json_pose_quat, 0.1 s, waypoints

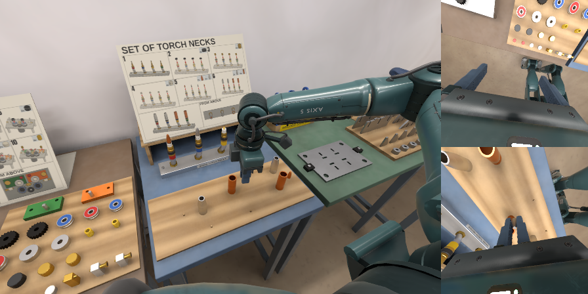R 406 -242 895, 0 0 -100, -96 29 0, 11. L 314 364 1067, 0 0 -100, 0 -100 0, 110. Base. Head -24 41. Camera 106 -34 1315, 69 -31 -65, -41 -91 0
{"right": {"position": [0.406, -0.242, 0.895], "rotation": [0.000, -0.598, 0.802, 0.001], "gripper": 0.011}, "left": {"position": [0.314, 0.364, 1.067], "rotation": [0.000, -1.000, 0.000, 0.000], "gripper": 0.110}, "base": [0.000, 0.000, 0.000], "head": [-0.419, 0.714]}

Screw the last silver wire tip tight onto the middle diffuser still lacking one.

{"right": {"position": [0.451, -0.245, 0.920], "rotation": [0.000, -0.820, 0.572, 0.001], "gripper": 0.000}, "base": [0.000, -0.001, 0.000], "head": [-0.412, 0.714]}
